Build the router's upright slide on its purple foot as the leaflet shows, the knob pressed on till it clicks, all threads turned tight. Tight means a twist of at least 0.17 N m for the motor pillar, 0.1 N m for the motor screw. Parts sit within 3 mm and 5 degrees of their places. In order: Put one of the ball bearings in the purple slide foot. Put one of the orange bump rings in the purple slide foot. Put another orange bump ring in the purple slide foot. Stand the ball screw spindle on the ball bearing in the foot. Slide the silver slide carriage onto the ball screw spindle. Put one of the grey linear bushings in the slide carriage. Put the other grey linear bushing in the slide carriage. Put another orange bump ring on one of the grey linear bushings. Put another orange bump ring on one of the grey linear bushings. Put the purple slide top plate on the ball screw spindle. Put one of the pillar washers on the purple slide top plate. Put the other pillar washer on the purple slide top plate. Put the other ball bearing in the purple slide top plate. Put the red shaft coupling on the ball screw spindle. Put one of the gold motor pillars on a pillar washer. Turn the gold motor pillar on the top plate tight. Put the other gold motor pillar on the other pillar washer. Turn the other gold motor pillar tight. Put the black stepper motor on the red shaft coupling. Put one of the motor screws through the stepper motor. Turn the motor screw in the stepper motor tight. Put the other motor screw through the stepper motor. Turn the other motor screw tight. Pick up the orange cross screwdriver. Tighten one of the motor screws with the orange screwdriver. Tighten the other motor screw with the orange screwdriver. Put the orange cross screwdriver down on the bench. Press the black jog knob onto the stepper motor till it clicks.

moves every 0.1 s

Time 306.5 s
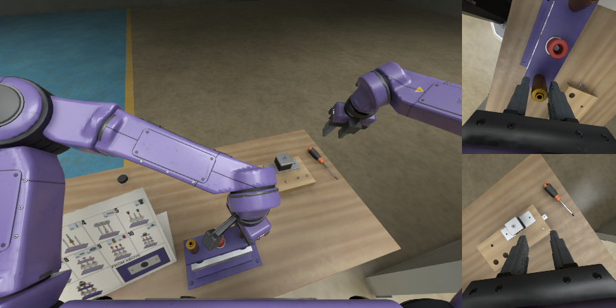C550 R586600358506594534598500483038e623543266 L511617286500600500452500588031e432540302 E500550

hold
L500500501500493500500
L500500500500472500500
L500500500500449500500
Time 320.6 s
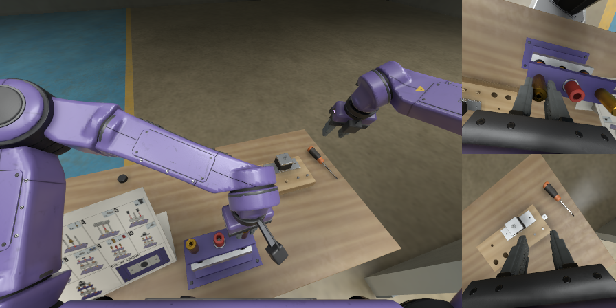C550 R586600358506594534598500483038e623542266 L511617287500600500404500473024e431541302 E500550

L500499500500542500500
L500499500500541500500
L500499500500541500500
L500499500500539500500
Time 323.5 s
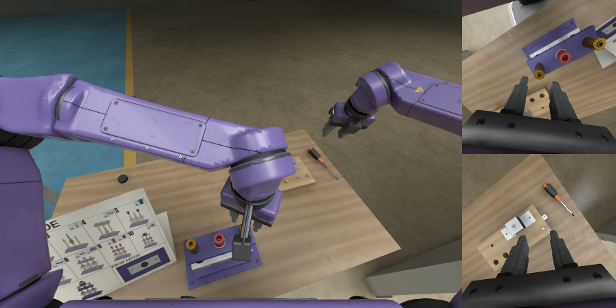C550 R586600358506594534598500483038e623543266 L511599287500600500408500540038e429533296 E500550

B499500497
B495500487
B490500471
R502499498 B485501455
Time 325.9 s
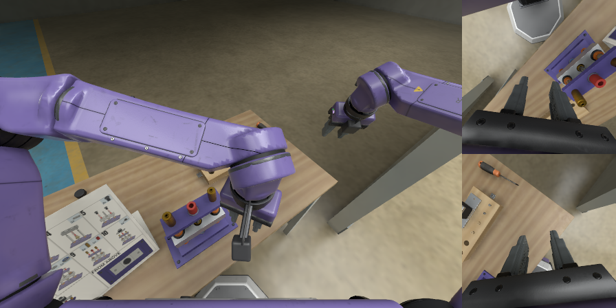C550 R585600358506594533598500483038e624542263 L511599286500600500408500540038e430533298 E500550

B500500582
B500500585
B500500586
B500500585
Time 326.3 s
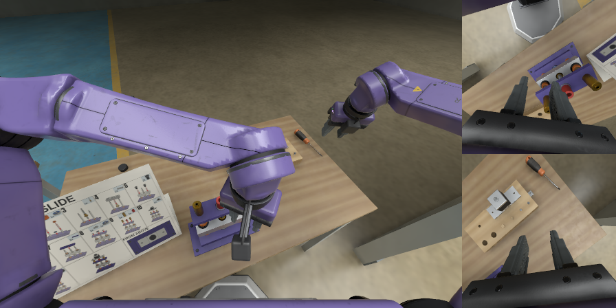C550 R585600358506594533598500483038e624542263 L511599287500600500408500540038e431533298 E500550

B500500582
B500500577
R500499499 B500500571
B500500563
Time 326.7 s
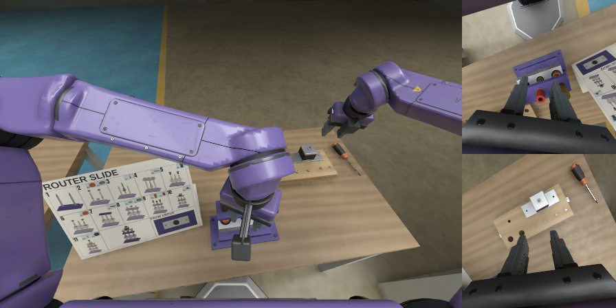C550 R585600358506594533598500483038e624542264 L511599287500600500408500540038e430533298 E500550

B500500554
R501500499 B500500543
B500500532
R502500499 B500500520
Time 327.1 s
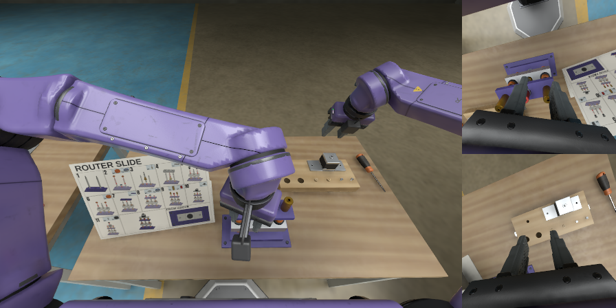C550 R585600358506594533598500483038e624542266 L511599287500600500408500540038e429533297 E500550

hold
R502500499
R502500499
hold
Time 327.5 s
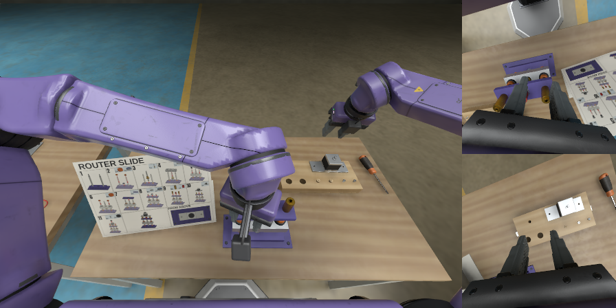C550 R586600358506594534598500483038e623542266 L511599287500600500408500540038e428533296 E500550

L500500500
hold
hold
hold
Re493486498
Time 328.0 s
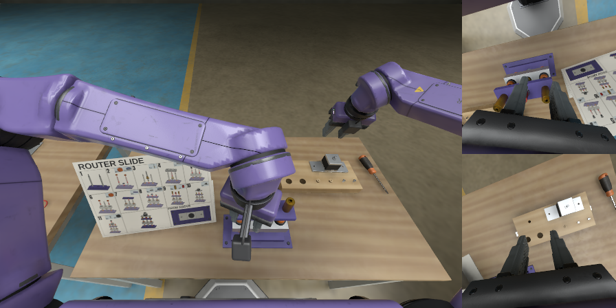C550 R586600358506594534598500483038e623543266 L511599287500600500408500540038e429533296 E500550

R499500500e485472496
Re476459494
Re469454494
Re463453494
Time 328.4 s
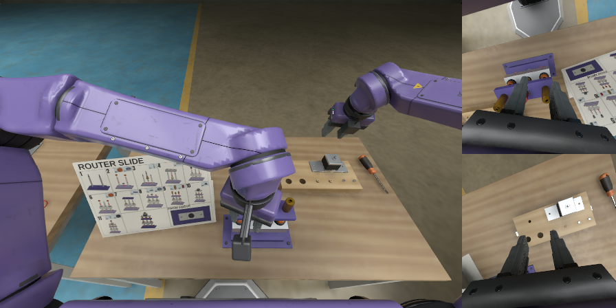C550 R585601358506594533599500483038e618533265 L511599287500600500408500540038e429533296 E500550

Re458454495
R502499500e454457496
Re451460498
Re449465499
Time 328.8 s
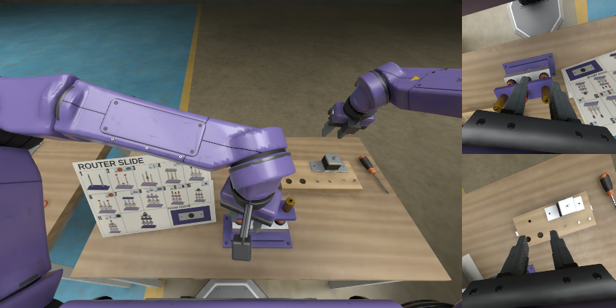C550 R585600358506594533599500483038e605520264 L511598287500600500408500540038e428533296 E500550

Re448469501
Re454477501
R501499500
hold
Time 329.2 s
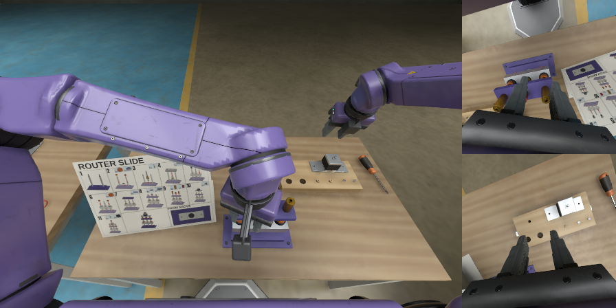C550 R586600358506594533598500483038e591512264 L511598287500600500408500540038e429533296 E500550

hold
hold
hold
hold
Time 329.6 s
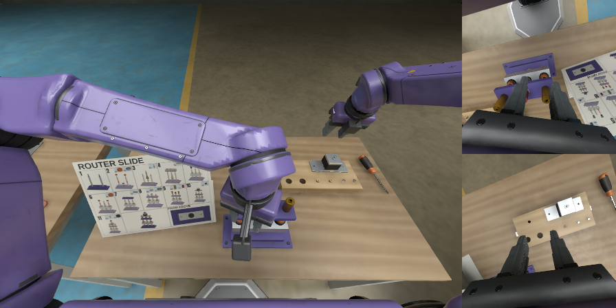C550 R586600358506594534598500483038e590511264 L511598287500600500408500540038e428533296 E500550

hold
B507500500
B521500500
B535500500
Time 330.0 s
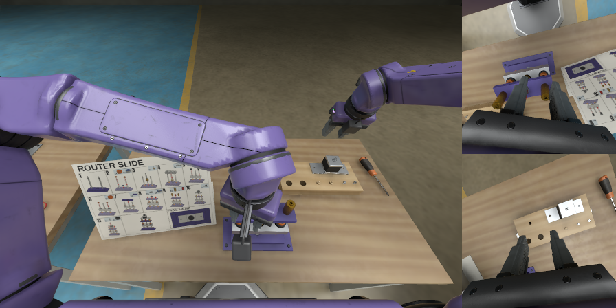C550 R586599359506594534598500483038e590512265 L511598287500600501408500540038e428533297 E500550

R500503506 B539500500
B531500500
B515500498
B503500489
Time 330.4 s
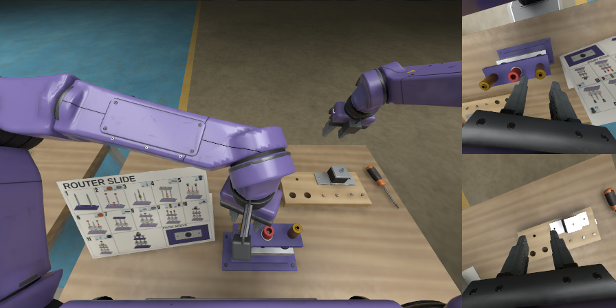C551 R586601357506594532598500483038e590511261 L511599286500600499408501540038e428532292 E500550

B499500473
R501495491 B499500454
R502501500 B500500439
R503505505 B500500431
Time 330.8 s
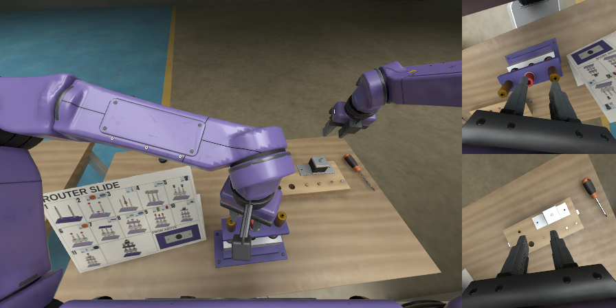C550 R586599358506594534598500483038e590511265 L511598287500600500408500540038e429533298 E500550

B500500430
R501499498 L501499498 B500500436
B500500447
B500500463
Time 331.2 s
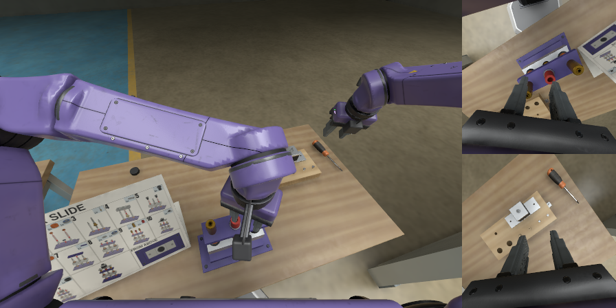C550 R586600358506594534598500483038e589511266 L511598287500600500408500540038e427533296 E500550

B500500482
R497501503 L498501503
R497500502 L497500501
L498500499
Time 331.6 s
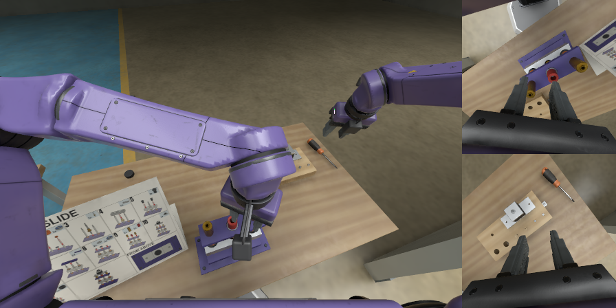C550 R586600358506594533598500483038e590511264 L511598287500600500408500540038e429532296 E500550

hold
hold
hold
hold
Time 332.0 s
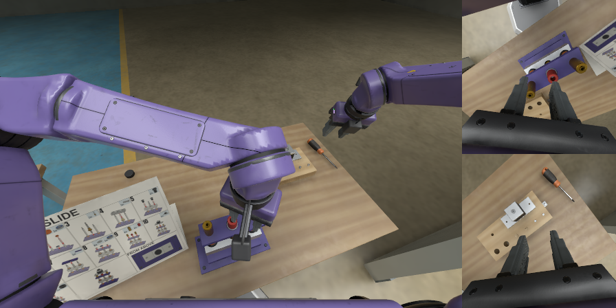C550 R586600358506594534598500483038e590511264 L511598287500600500408500540038e428533296 E500550

hold
hold
hold
hold
hold
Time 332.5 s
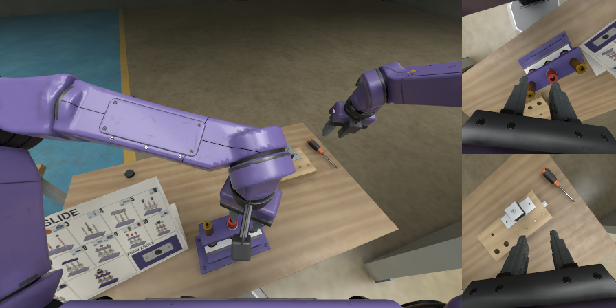C550 R586600358506594534598500483038e590511264 L511598287500600500408500540038e428533296 E500550

B499500503
B495500512
B490500526
R498499499 B484499542
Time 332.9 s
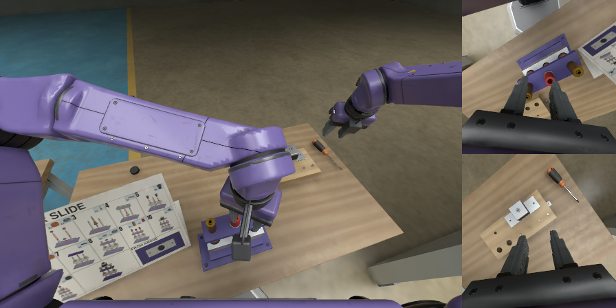C550 R586600358506594533598500483038e590511263 L511598286500600500408500540038e429532297 E500550

L498499498 B478499556
B473498566
R498499499 B471498573
R499499500 B469498579
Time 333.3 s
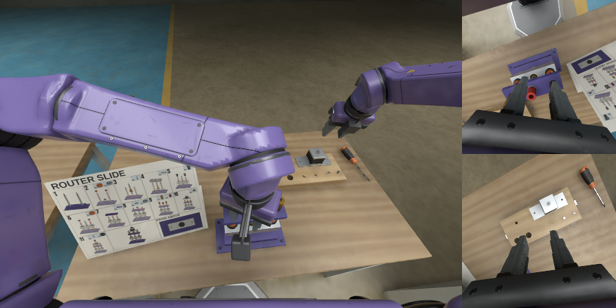C550 R586600358506594534598500483038e591511264 L511598287500600500408500540038e431533300 E500550

L500500500 B468498580
L500500500 B468498580
B471498575
B474498567
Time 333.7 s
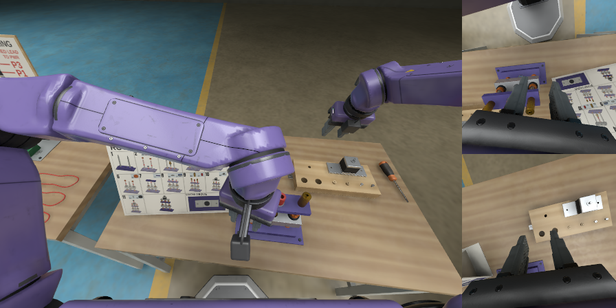C550 R585600358506594534598500483038e591511264 L511598287500600500408500540038e430533300 E500550

B478499556
R502501500 B482499543
B488499528
B494500514
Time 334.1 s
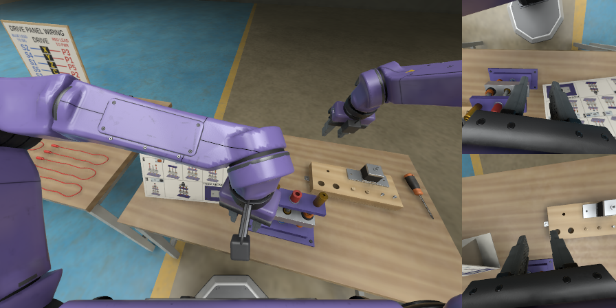C550 R586600358506594534598500483038e590511265 L511598287500600500408500540038e429533297 E500550

R502501500 L502500501
R502501501
hold
hold
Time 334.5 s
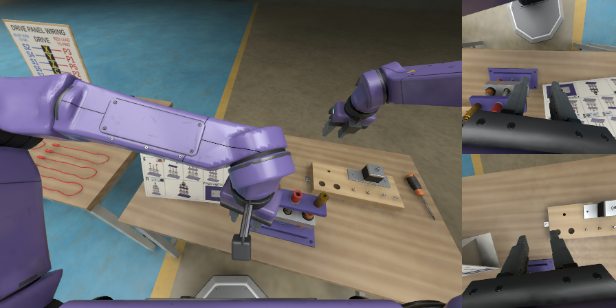C550 R586600358506594533598500483038e590511264 L511598287500600500408500540038e428532296 E500550

hold
L499500499
hold
hold
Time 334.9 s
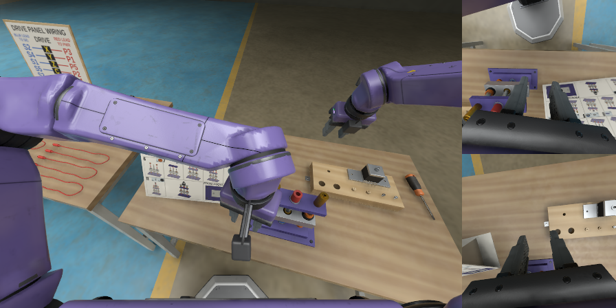C550 R586600358506594534598500483038e590511264 L511598287500600500408500540038e428532296 E500550

R506504500499500500540
R514508499498501500540
R528516499496501501533
R540524499494502501500
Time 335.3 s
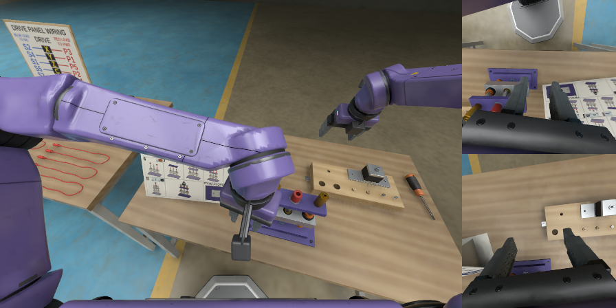C550 R590602358506595532598500482080e592512265 L511598287500600500408500540038e429533296 E500550

R551532499492502502500
R559536498491502502500e527524517
R562538498491502502500
R564538497491502501500
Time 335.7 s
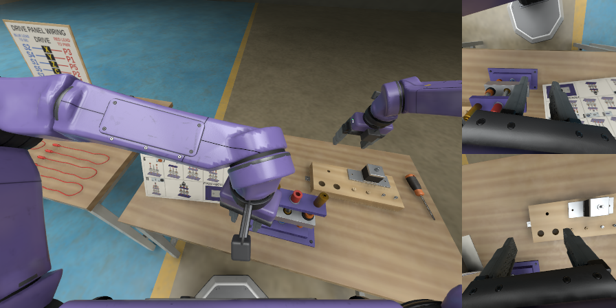C550 R607613357504597523598501480080e600519270 L511598287500600500408500540038e428533296 E500550

R563538497491503501500
R564538497491503501500
R564539497491503502500
R564539498491503502500
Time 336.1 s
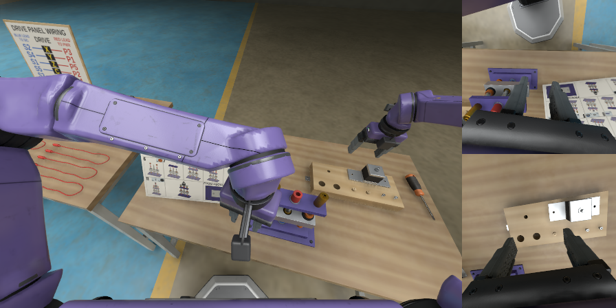C550 R626624357503599513597500477080e608530276 L511598287500600500408500540038e428533296 E500550

R564539498491503502500e516546524
R563538498491502502500e512550526
R557536498492502501500
R550534498494502501500
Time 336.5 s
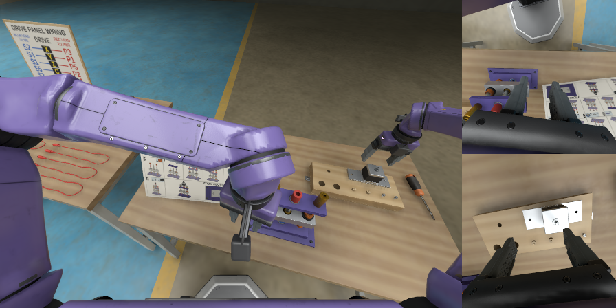C550 R643634356501600504597500475080e613545283 L511598287500600500408500540038e428533296 E500550

R537529498496502501500
R526524498497501500500
R514515499
R506508500
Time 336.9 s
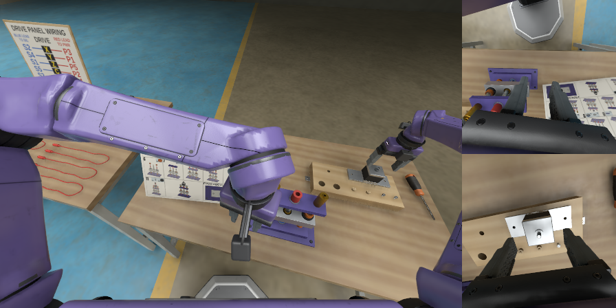C550 R652643356500600500597500474080e614556288 L511598287500600500408500540038e428533296 E500550

hold
hold
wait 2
R499507501
R498514501
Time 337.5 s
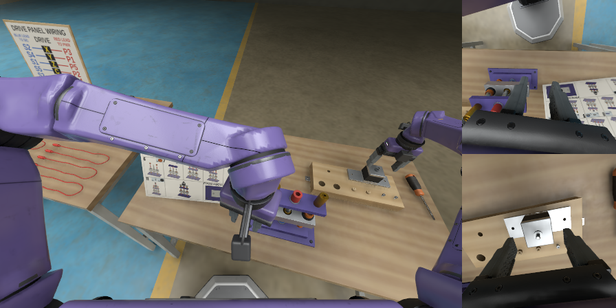C550 R653644356500600500597500474080e614557288 L511598287500600500408500540038e428533296 E500550

R498524501
R499530500
R500531500
R500528499
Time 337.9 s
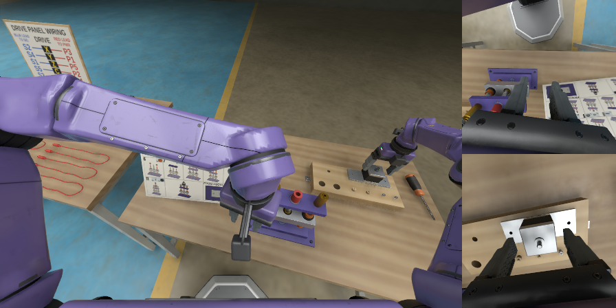C550 R652651356500600500597500474080e614562290 L511598287500600500408500540038e428533296 E500550

R500519500
hold
hold
R500501500501500500460
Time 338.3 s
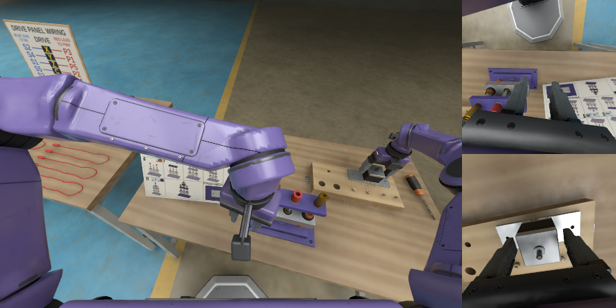C550 R652656356500600500597500474080e613565291 L511598287500600500408500540038e428533296 E500550

R500500500500500500460
R500500500500500500460
R500500500500500500490
R500500500500500500490
R500500500500500500490
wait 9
R500500500500500500520
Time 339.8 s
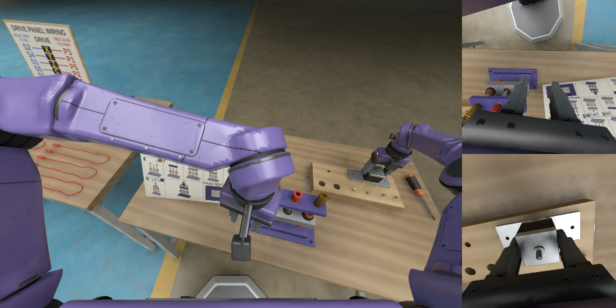C550 R653656356500600500597500474060e614565291 L511598287500600500408500540038e428533296 E500550

hold
hold
hold
R499497500
R499490500
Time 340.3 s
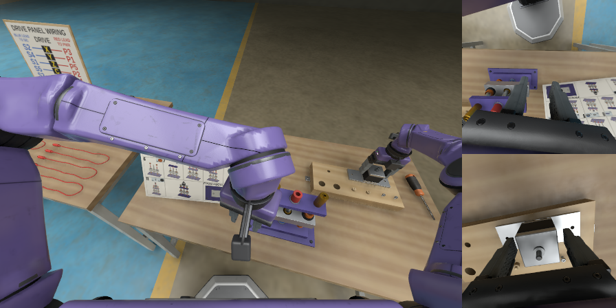C550 R653656356500600500597500474080e614565291 L511598287500600500408500540038e428533296 E500550

R500481500
R500471500
R500467499
R500469499e499480496
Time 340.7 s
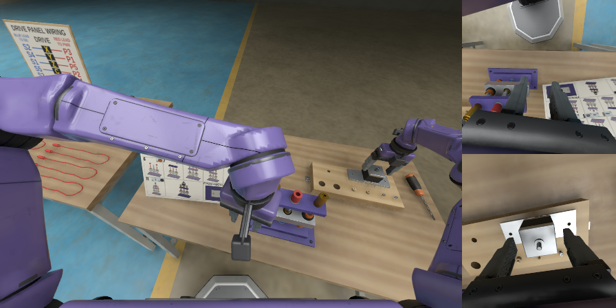C550 R652649356500600500597500474080e614561289 L511598287500600500408500540038e428533296 E500550

R500476499
R499485500
hold
hold
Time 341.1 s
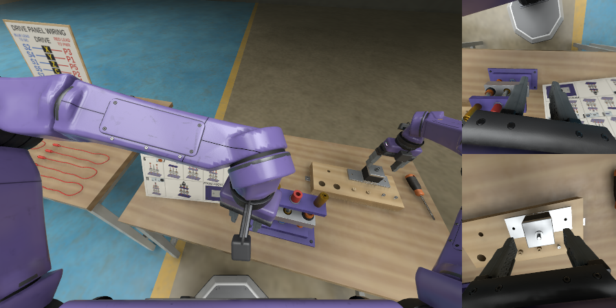C550 R653644356500600500597500474080e614557288 L511598287500600500408500540038e428533296 E500550

R500499500
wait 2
R500507499
R500515499
R500524499
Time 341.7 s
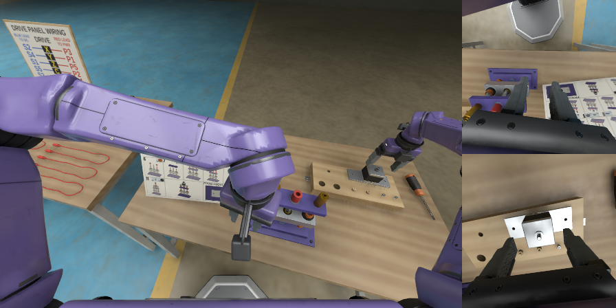C550 R652645356500600500597500474080e614558289 L511598287500600500408500540038e428533296 E500550

R500530500
R500531500
R501528500
R500519500
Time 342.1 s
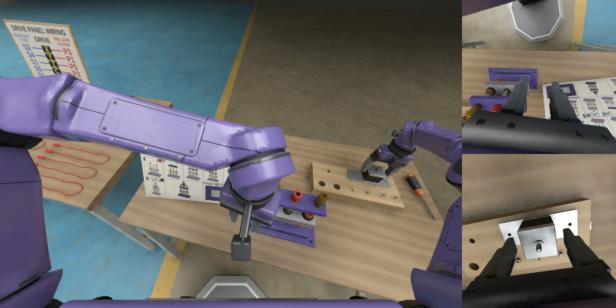C550 R652653356500600500597500474080e614563290 L511598287500600500408500540038e428533296 E500550

hold
hold
R500501500500500500460
R500500500500500500460
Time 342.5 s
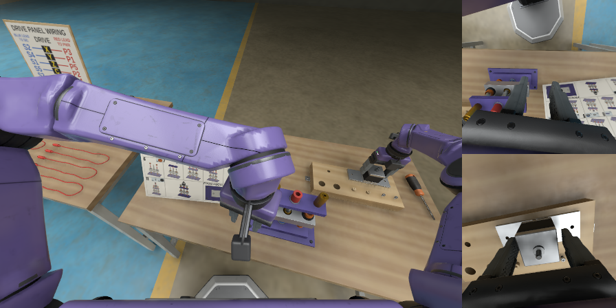C550 R652656356500600500597500474059e614565291 L511598287500600500408500540038e428533296 E500550

R500500500500500500460
R500501500500501500490
R500501500500501500490 L501500501
R500501500500501500490
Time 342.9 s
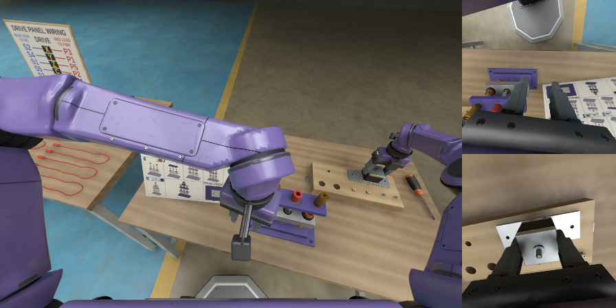C550 R652656356500600500596500474056e614565291 L511598287500600500408500540038e428533296 E500550

hold
R500501500500500500500
hold
hold
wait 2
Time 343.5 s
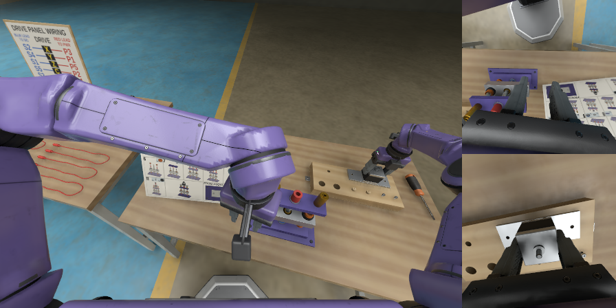C550 R652656356500600500596500474056e614565291 L511598287500600500408500540038e429533296 E500550

hold
R501497500
R501491500
R500483500
R500476500
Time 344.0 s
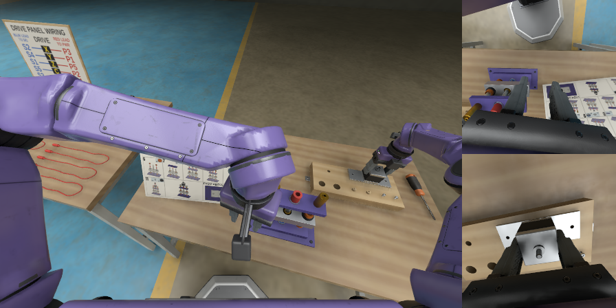C550 R652654355500600500596500474056e613564289 L511598286500600500408500540038e428532296 E500550

R499472500
R499472499
R499479500
hold
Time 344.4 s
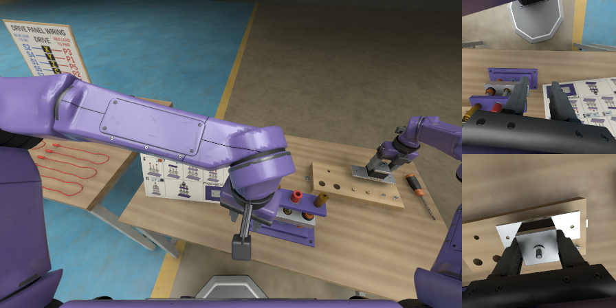C550 R652648356500600500596500474056e614560288 L511598287500600500408500540038e428532296 E500550

hold
hold
hold
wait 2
R499496499
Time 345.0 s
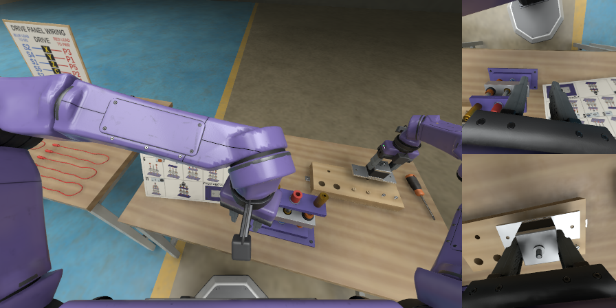C550 R652647356500600500596500474056e614559288 L511598287500600500408500540038e428532296 E500550

R498495499
hold
R498494498
hold
hold
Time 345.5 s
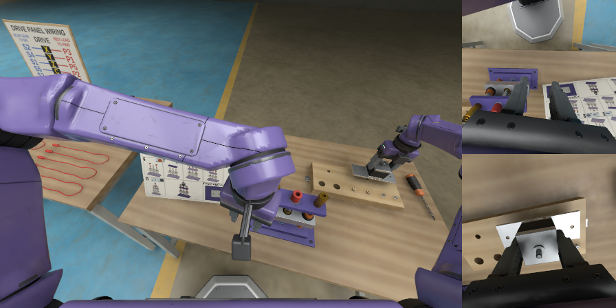C550 R652647355500600500596500474056e614559288 L511598287500600500408500540038e428532296 E500550

hold
hold
hold
Re506503496
Re510506492
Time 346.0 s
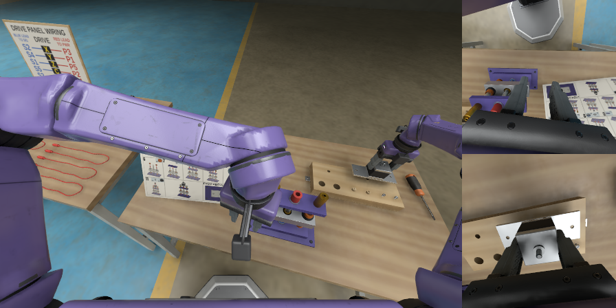C550 R652647355500600500596500474056e614559288 L511598287500600500408500540038e428532296 E500550

Re514510489
R499496500e515512489
Re514512488
Re514514489
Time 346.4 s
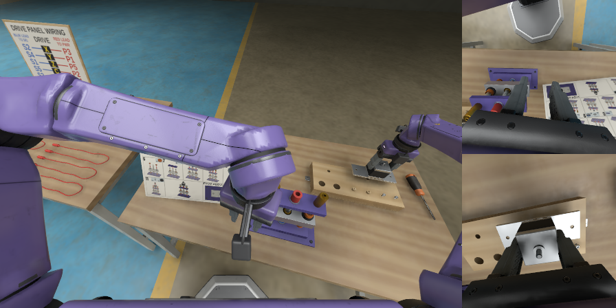C550 R652647355500600499596500474056e618562284 L511598287500600500408500540038e428532296 E500550

hold
hold
hold
R499496499
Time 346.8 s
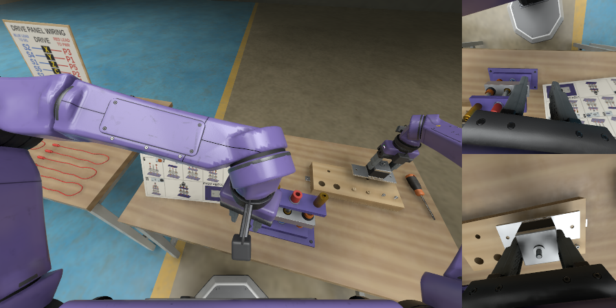C550 R652647355500600500596500474056e620564282 L511598287500600500408500540038e428532296 E500550

hold
hold
R493491497
R486486493
R472476488
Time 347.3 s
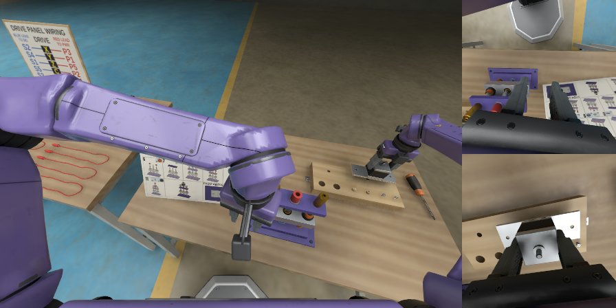C550 R651646355500600500596500474056e621563281 L511598286500600500408500540038e428532296 E500550

R460467482e518476465
R449460478e518474460
R443456475
R440454474
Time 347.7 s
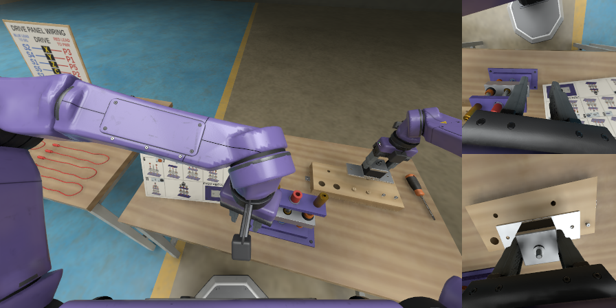C550 R637635349501600500596500474056e626556270 L511598287500600500408500540038e428533296 E500550

R438453473
R438453473
R438452473
R438452473
